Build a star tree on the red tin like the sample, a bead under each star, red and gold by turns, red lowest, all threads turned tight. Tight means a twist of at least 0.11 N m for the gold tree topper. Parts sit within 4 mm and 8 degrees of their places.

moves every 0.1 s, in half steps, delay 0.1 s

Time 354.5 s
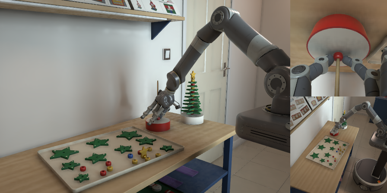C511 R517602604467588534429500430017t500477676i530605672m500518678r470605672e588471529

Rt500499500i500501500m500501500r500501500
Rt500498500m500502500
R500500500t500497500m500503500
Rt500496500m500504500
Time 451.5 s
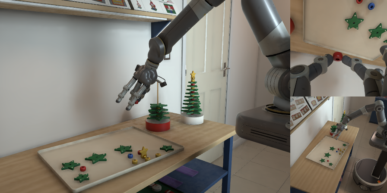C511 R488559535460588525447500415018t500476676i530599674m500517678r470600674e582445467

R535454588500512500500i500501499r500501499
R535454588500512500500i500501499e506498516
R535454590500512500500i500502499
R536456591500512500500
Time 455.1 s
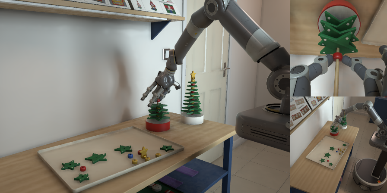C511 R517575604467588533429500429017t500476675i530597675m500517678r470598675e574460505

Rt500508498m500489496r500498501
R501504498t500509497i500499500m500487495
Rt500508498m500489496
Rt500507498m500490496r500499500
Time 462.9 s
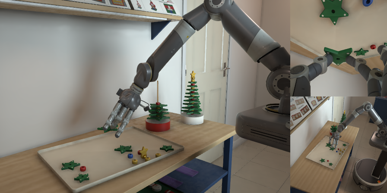C511 R463582518444583498503500400028t500475676i530594677m500526678r470594676e572460502

R549436570500528500500
R550438571501528498500
R550438571501530498500
R549440570500532500500
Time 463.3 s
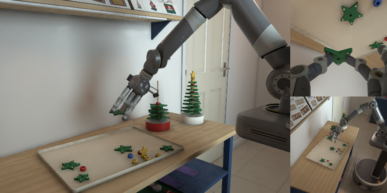C511 R475568534445583510482500402028t500475676i530594676m500526678r470594676e582451495

R548440572500532500500
R550440573501532498500
R550440573501532498500e515482459
R548440572501532498500
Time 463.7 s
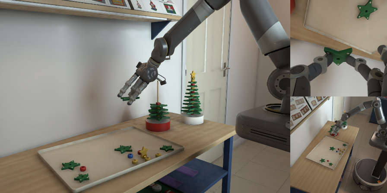C511 R486555550449583523459500409028t500475676i530594676m500526678r470594676e588445487

R549442574501530498500
R550444575501530498500
R550444577500530500500
R550448575500528500500
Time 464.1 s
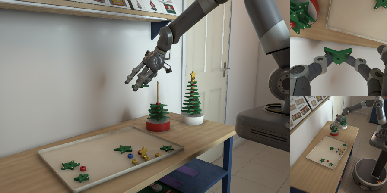C511 R497542566456583534439500421028t500475676i530594676m500526678r470594676e592442482

R553452579503526499500
R555456580503524499500t500520492m500469487
R555468580501520498500t500517493m500472489
R551482578500516500500t500512496i500498501m500480493r500498501
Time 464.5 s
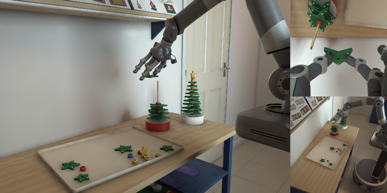C511 R509532584463583542425500434028t500475676i530594676m500526678r470594676e594441482

R546496571500512500500t500510497m500484495r500499501
R539504557500508500500i500499500e489510519
R527512537i500501500r500501500
R513516519
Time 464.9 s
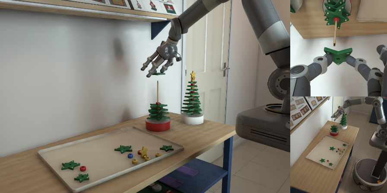C511 R519532598466583544420499440028t500475676i530593677m500526678r470594677e593443487

R506510510
hold
hold
hold
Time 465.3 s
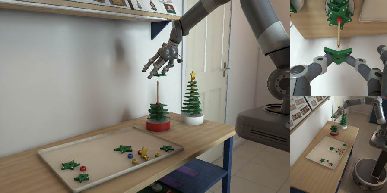C511 R521534600466583544420500440028t500475676i530594677m500526678r470594677e592444489

R500510500
R501522498
R501526498
R500526500
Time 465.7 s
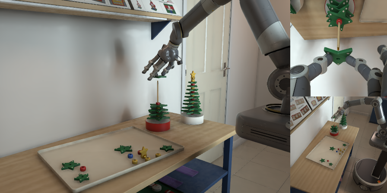C511 R520537599466583544420500440028t500475676i530594677m500526678r470594677e592444489

R500520500
R500516500
R500514500
R500514500
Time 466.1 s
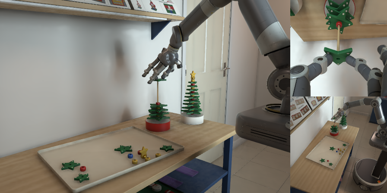C511 R520541600466583545420500440028t500475676i530594677m500526678r470594677e591445491

R500514500
R501512498
R503508499
hold
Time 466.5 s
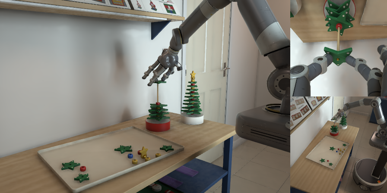C511 R520544599466583545420500440028t500475676i530594677m500526678r470594677e590446491

R500500500
hold
hold
R500498500
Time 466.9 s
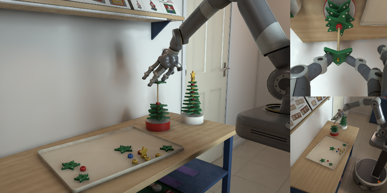C511 R521544600466583544420500440028t500475676i530594677m500526678r470594677e590446492

hold
R500502500
R500506500
R500512500
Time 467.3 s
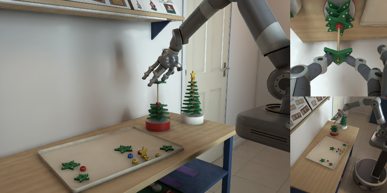C511 R520544600466583544420500440028t500475676i530594677m500526678r470594677e590446492

R500516500
R500520500
R500526500
R500534500
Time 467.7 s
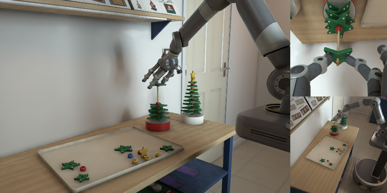C511 R520548600466583544420500440028t500475676i530594677m500526678r470594677e589446493

R500544500
R500560500
R500572500
R500570500t500511496i500500499m500482494
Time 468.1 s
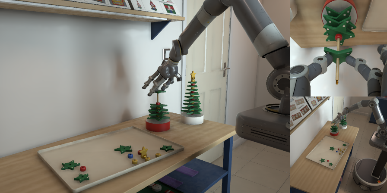C511 R520560600467583544420500440028t500475676i530594677m500526678r470594677e587449497

R503560499t500513495m500479492r500500499
R503544499t500515494m500476491
R501528498t500510496i500500501m500483494r500499500
R501514498m500484495
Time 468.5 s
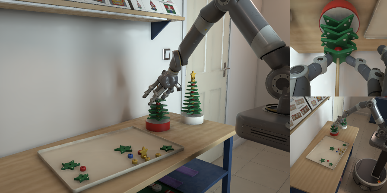C511 R520572600467583545420500440028t500475676i530594676m500526678r470594676e585453503

R500504500t500510497i500499500r500500501
Rr500501500
Ri500501499
hold
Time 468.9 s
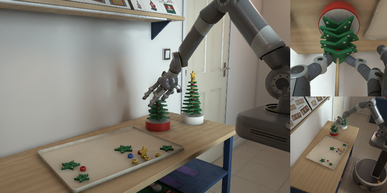C511 R520573600466583544420500440028t500474676i530593676m500526678r470594677e584453504

R500500500t500505498i500509496m500490496r500508496
R500502500t500496500i500520489m500501499r500517491
Rt500490500i500527483m500508500r500521487
Rt500489500i500519487m500510501r500518488
Ri500512491r500515489
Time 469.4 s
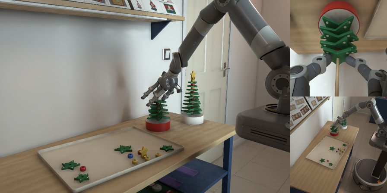C511 R520574600466583544420500440033t500471676i530613666m500527677r470610669e584453504

Rt500496500m500503500
Rr500504496
Rr500502498
R501496498r500503497
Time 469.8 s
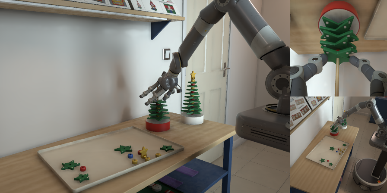C511 R520574600466583544420500440048t500463676i530624657m500535678r470622659e584453504

R506482492r500505496
R515466483
R531466459r500502498
R544476437499498497500
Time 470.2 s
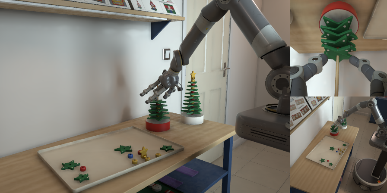C511 R522570598466583545420500440048t500463676i530624657m500535678r470625657e586451501

R536492415499496497500
R519508405498496499500
R504520400496496498500
R494524402495496496500
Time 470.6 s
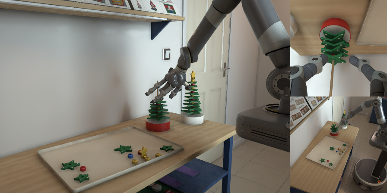C511 R529567580466583544421500438048t500463676i530624657m500534678r470625657e594443490

R488526401497494496500
R482528403497494496500
R483530405497494496500
R480530404497494496500
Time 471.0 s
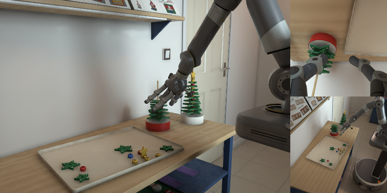C511 R526573558466585541424500435048t500463676i530624657m500535678r470625657e593441480

R477532405496494498500
R477532405496494498500
R478532407497494496500
R476534406497494496500
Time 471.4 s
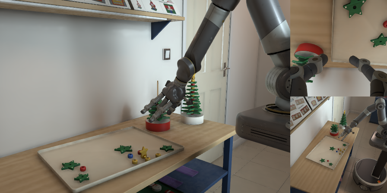C511 R521580537465586537427500432048t500463676i530624657m500535678r470625657e588442470

R476538406497494496500
R477540409496494498500
R478544412496496498500
R481548420498496499500
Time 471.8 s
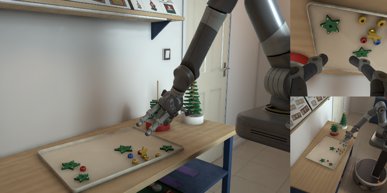C511 R516588517466588534430500429048t500463676i530624657m500535678r470625657e581445458

R484550432e461524475
R489550453498498499500
R494544475498498499500
R497536492
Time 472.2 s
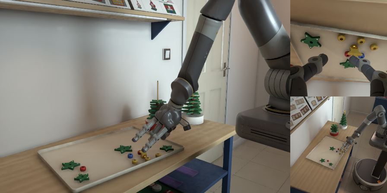C511 R512599502466588533431500428048t500463676i530624657m500535678r470625657e572451451

R501520498
hold
hold
hold
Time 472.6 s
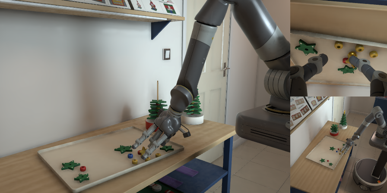C511 R512605501466588533431500427048t500463676i530624657m500535678r470625657e568453453

R500518500t500504500m500496500
R500534500t500505500m500495500
R501536503t500505500m500495500
R500530500t500505500m500495500
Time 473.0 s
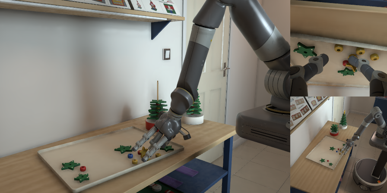C511 R512608501466588532431500427042t500466676i530624657m500532678r470625657e564456455

R503522499t500505500m500495500
R502516501t500505500m500495500
R500510500t500505500m500495500
R500504500t500505500m500495500
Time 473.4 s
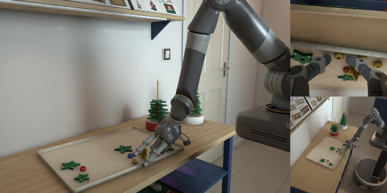C511 R512614501466588532432500427031t500471676i530624657m500526678r470625657e560459457

Rt500505500m500495500
Rt500506500m500495500
Rm500495500
Rt500506500m500495500
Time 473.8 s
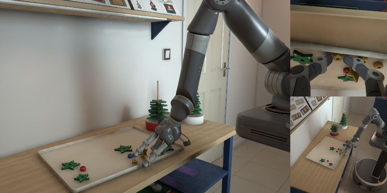C511 R512614501466588533431500427022t500474676i530624657m500520678r470625657e560459457

Rt500504499m500497499
Rt500507497i500496503m500492496r500495504
Rt500511496i500493506m500487494r500493506
Rt500511496i500492506m500486495r500493506
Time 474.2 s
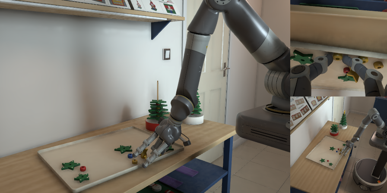C511 R512614501466588533431501427019t500475677i530623658m500518678r470624658e560459457

R499500497t500511496i500492506r500492506
R501486498i500492506m500487495r500492506
R501466503t500509497i500492505m500488496r500492506
R500442513t500505498i500492505m500492497r500492505
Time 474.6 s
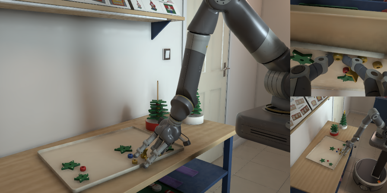C511 R512613501466588532432500427017t500477676i530613666m500518678r470614666e561459457

R501426529t500504499i500492505m500494498r500492505
R503420546t500505499i500492504m500493498
R502420561i500492504m500491497r500494503
R500422569t500507498i500493503m500489496
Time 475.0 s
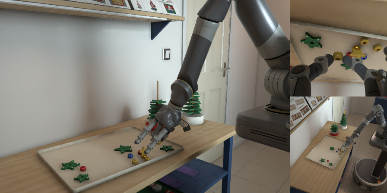C511 R513598507466588532432500427018t500477676i530603672m500518678r470605672e573449457

R500424573t500508497i500495503m500488495r500495502
R504428575t500509497m500486495r500494503
R503430577t500510496i500498501m500485494e534486512
R502432579501504498500e526490510
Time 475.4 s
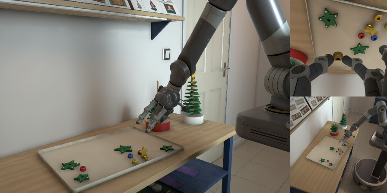C511 R513581522465588532432500427017t500477676i530596675m500518678r470598675e585443461

R500434578t500509497e524490518
R502434583i500499500r500499500e521492521
R502434583e516494521
R503436581e510496520
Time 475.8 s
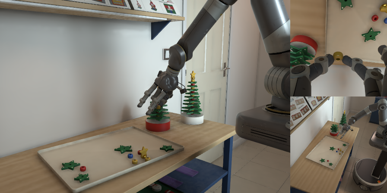C511 R514566540467589532431500428017t500477676i530595676m500518678r470595676e591440465

R503438581502502501500e503500521
R502438583t500507498m500487495e499502521
R504438584500502500500t500504499m500492497
R503440586i500503499m500493498r500503499
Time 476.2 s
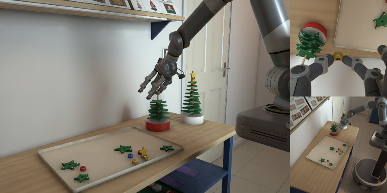C511 R515552558467588533430500428017t500477676i530594676m500518678r470594676e592440470

R502444588i500505498m500492497r500505498
R503448590502502501500m500493498
R502454592t500504499i500504498r500503498
R503468595i500503499m500493497r500503498
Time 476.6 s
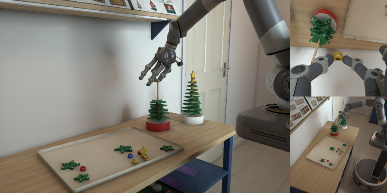C511 R516539578467588533430500429018t500477676i530598674m500518678r470599675e589442477

R502484592i500503499e462530551
R503496581m500492497e466530548
R503504563t500506498i500498501m500491497r500499501e476526542
R504510542t500505498i500496502m500492497r500497502
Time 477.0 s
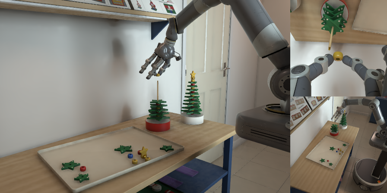C511 R516534597467589533429501429018t500477676i530602673m500518678r470601673e581449488

R502516523i500497501m500493498
R500510509t500504499i500500499r500499500
Ri500502499r500502499
Ri500503499r500503498
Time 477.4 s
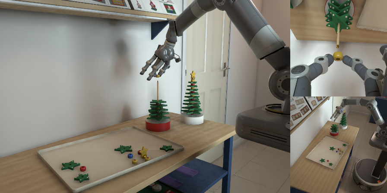C511 R517537604467588533429500429018t500477676i530598674m500519678r470598675e579452493

R500500500
hold
hold
Ri500501499r500501500
R500500500
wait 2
R502508501
